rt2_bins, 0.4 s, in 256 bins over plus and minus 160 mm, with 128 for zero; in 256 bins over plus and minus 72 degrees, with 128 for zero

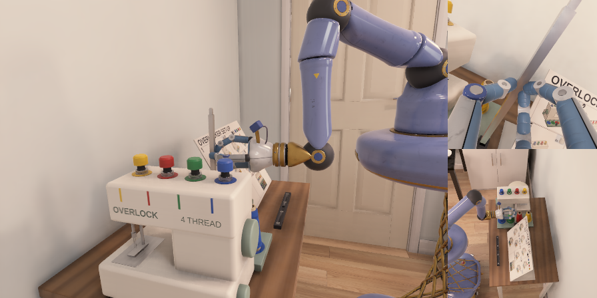R 584 251 239, 100 7 -2, 7 -100 -2, 6, tips 0 -17 147, 7 6 143, -5 6 145. Base. Camera 326 901 414, 33 -91 -23, -94 -33 -4

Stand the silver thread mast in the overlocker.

0 128 126 127 128 128 128 255 128 128 128 128 128 128 128 128 128 128 128 128
